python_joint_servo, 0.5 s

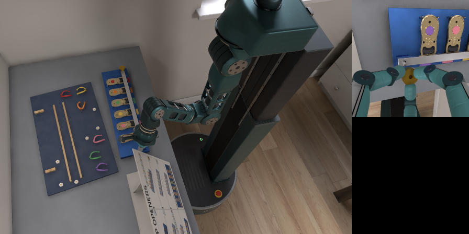R joints -5 -5 134 20 -104 128, 356 25 102, 6 -24 -97, -46 -87 19, 18, tips 0 -18 152, 13 7 151, -17 10 152. Torso joints 714. Base. Camera 419 488 1135, -19 -46 -87, -97 24 9
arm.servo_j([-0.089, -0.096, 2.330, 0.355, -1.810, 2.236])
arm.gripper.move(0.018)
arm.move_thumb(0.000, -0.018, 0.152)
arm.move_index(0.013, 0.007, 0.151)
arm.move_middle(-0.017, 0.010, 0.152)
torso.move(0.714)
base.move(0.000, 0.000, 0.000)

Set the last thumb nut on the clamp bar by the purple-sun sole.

arm.servo_j([-0.114, -0.177, 2.351, 0.351, -1.721, 2.045])
arm.gripper.move(0.003)
arm.move_thumb(0.000, -0.007, 0.147)
arm.move_index(0.003, 0.001, 0.145)
arm.move_middle(-0.004, 0.003, 0.145)
base.move(0.000, 0.000, -0.001)
